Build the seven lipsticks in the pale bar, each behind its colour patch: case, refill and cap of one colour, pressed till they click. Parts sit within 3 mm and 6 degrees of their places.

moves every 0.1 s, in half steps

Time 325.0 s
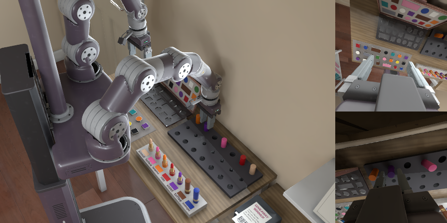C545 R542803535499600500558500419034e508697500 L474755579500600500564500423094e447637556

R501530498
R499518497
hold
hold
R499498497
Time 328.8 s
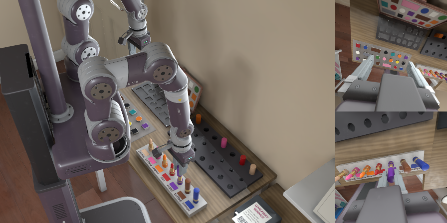C545 R514791467500600500558500418020e497666462 L474755579500600500564500423094e447637556

R498510499
R499508497
R499506497
hold
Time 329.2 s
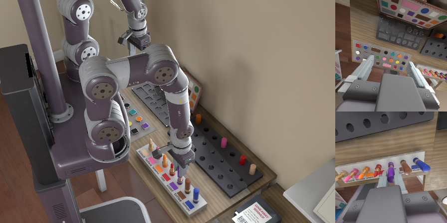C545 R514792467501600500558499418020e498667462 L474755579500600500564500423094e447637556

hold
R496500499
R496494499
hold
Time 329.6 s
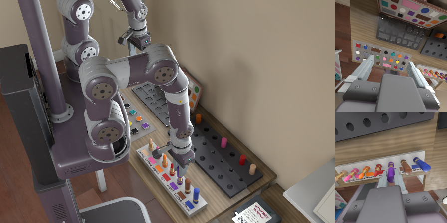C545 R514791467501600500558500418020e497667462 L474755579500600500564500423094e447637556

hold
R498500499
R498502499
R498506499
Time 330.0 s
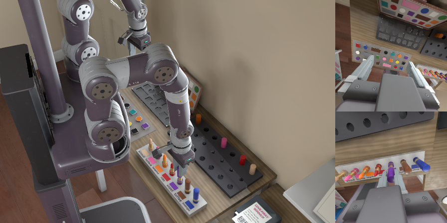C545 R514792467500600500557500418020e498667462 L474755579500600500564500423094e447637556

R498508499
hold
hold
hold
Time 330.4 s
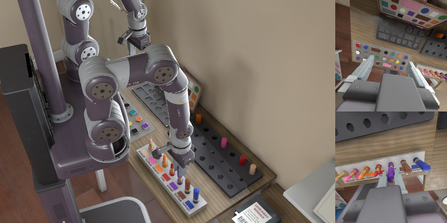C545 R514792467501600500558499418020e498667462 L474755579500600500564500423094e447637556

R499500497
R499494497
hold
hold
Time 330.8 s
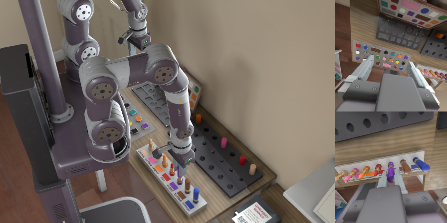C545 R514791467500600500557500418020e497667462 L474755579500600500564500423094e447637556

R498500499
R498502499
R500506500
R500508500
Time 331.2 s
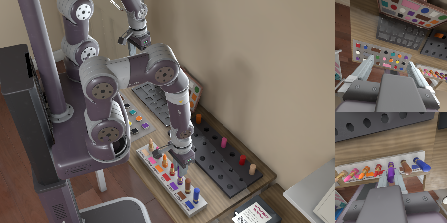C545 R514792467500600500557500418020e498667462 L474755579500600500564500423094e447637556

hold
hold
hold
R499500497
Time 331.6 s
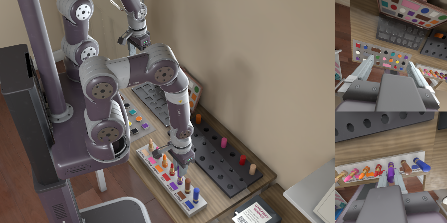C545 R514792467501600500557500418020e498667462 L474755579500600500564500423094e447637556

R499494497
hold
hold
R498500499
R498502499
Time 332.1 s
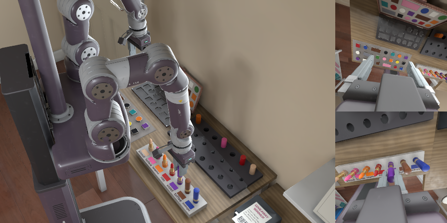C545 R514791467500600500558500418020e498667462 L474755579500600500564500423094e447637556

R498506499
R498508499
hold
R500500500
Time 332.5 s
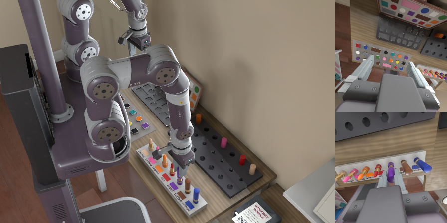C545 R514793467500600500558500418020e498668462 L474755579500600500564500423094e447637556

hold
hold
R498514499
R498528499
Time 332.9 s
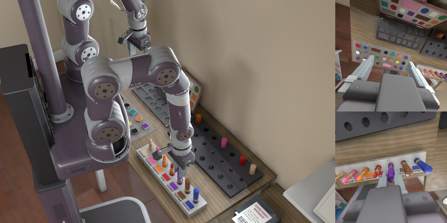C545 R514795467500600500558500418020e499669463 L474755579500600500564500423094e447637556

R500536500
R500534500e510532502 Le501500498
R496524499e503524499
R497520497e504518500
